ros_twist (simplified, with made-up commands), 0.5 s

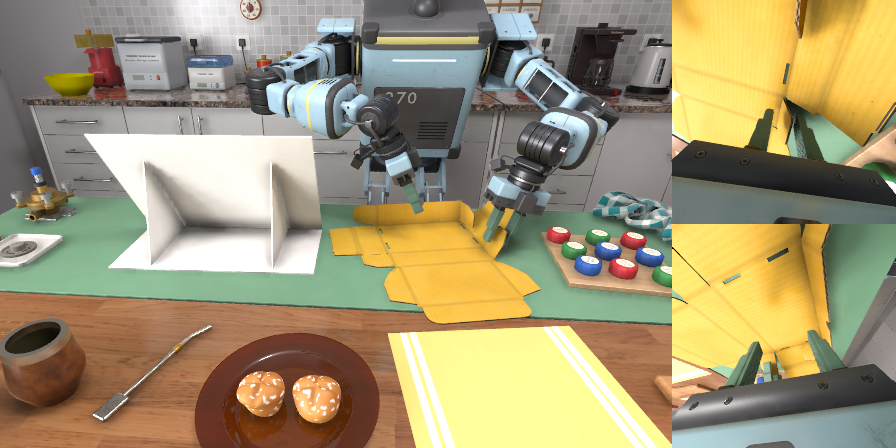R 523 -41 90, 0 44 -90, -100 -1 -1, 64. L 589 128 39, 5 -26 -96, -15 95 -27, 30. Base. Camera 1360 -161 442, -89 -6 -44, -7 100 0

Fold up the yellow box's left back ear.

right_twist: {linear: {x: 0.000, y: 0.000, z: 0.000}, angular: {x: 0.00, y: 0.00, z: 0.00}}
right_gripper: {position: 0.064}
left_twist: {linear: {x: 0.004, y: -0.001, z: 0.000}, angular: {x: -0.06, y: -0.02, z: 0.04}}
left_gripper: {position: 0.030}
cmd_vel: {linear: {x: 0.000, y: 0.000}, angular: {z: 0.000}}
